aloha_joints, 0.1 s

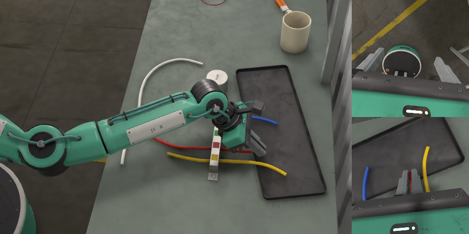R joints 69 57 -51 45 49 -64 -149, 733 -789 35, 42 -42 -80, -70 -71 0, 6. L joints 99 11 -79 75 -85 104 -114, 633 -16 188, 0 0 -100, 0 -100 0, 110. Torso joints 532. Camera 121 -1349 1107, 36 54 -76, 80 -60 -4
[1.722, 0.185, -1.379, 1.304, -1.484, 1.820, -1.997, 1.00, 1.211, 0.986, -0.893, 0.783, 0.847, -1.119, -2.597, 0.06, 0.532]

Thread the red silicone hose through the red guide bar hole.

[1.722, 0.185, -1.379, 1.304, -1.484, 1.820, -1.997, 1.00, 1.240, 0.916, -0.899, 0.622, 0.786, -0.948, -2.637, 0.00, 0.532]
